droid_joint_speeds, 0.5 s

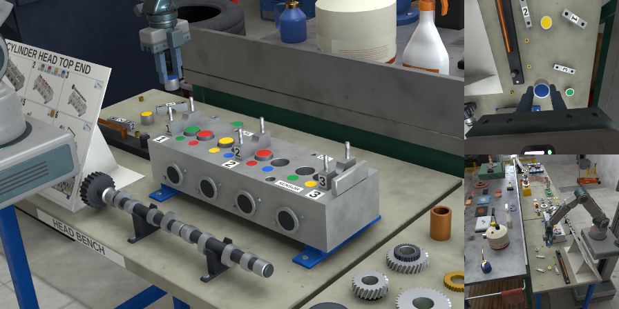R joints -14 33 -15 113 14 35 79, 525 13 166, 1 0 -100, 100 1 1, 32. Torso joints 602. Base. Camera -470 -1262 712, 61 67 -43, 71 -70 -9

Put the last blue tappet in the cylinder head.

[0.45, -0.18, -0.07, 0.09, -0.04, 0.09, -0.50, 0.76, 0.000, 0.000, 0.000, 0.000]
